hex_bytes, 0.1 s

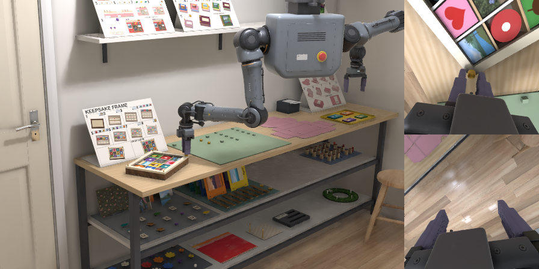R 855 605 2969, 0 100 0, 96 0 28, 94. L -70 840 2556, 0 100 0, -38 0 93, 22. Base. Camera 908, 0 28 96, 100 -1 0

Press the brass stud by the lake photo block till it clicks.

8008008008008008000008027FF7EA800800800C43800800800
